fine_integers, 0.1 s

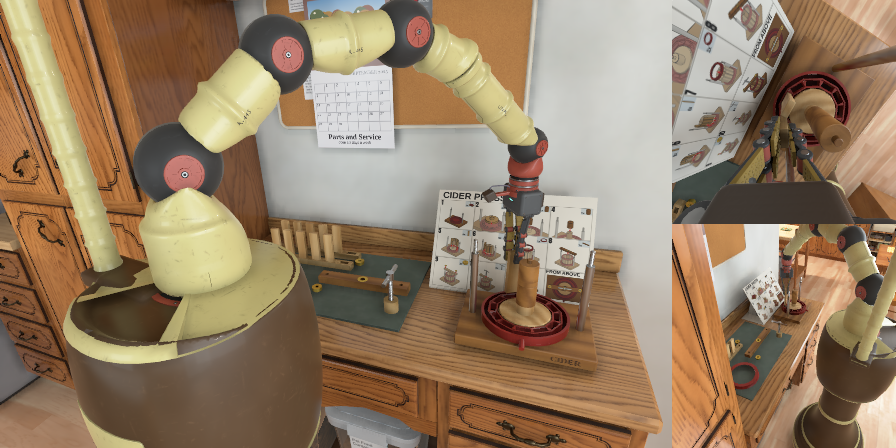R 655 -391 181, -1 1 -100, -78 -62 0, 11. Base. Camera -343 -541 699, 76 52 -39, 53 -84 -9
65531,-39115,18100,-28244,13605,198,1115,0,0,0

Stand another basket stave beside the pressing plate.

65578,-39004,17894,-28254,13618,163,722,7,13,0
